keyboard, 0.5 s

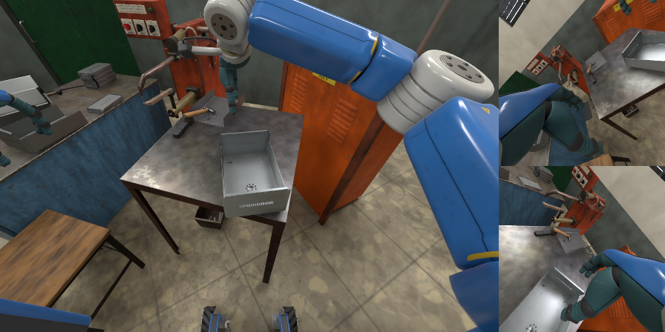R -45 242 474, 3 100 -3, -10 4 99, 75, tips 15 1 125, 21 91 126, 4 92 125. L -430 232 286, -2 100 1, -8 1 -100, 75, tips 15 -1 125, 21 -91 126, 4 -92 125. Base. Head 0 46. Camera 1308, 0 72 70, 100 0 0

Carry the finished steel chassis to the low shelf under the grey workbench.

R> d41 f52 s8 k6 q27 l4 x26 thumb 0 6 0 index 0 -7 0 middle 0 -7 0 L> d89 f45 w35 i3 e20 j4 x26 thumb 0 -6 0 index 0 7 0 middle 0 7 0
